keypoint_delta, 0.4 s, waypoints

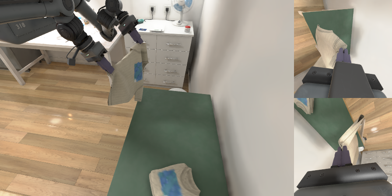R -166 362 565, 49 87 6, -76 40 51, 4. L -42 333 789, 58 76 -31, 68 -66 -34, 3. Base. Camera 715, -1 69 73, 100 1 0

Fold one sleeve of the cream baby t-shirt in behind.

R488499511496502503503498499 L486499510498504503504498500 B500500500
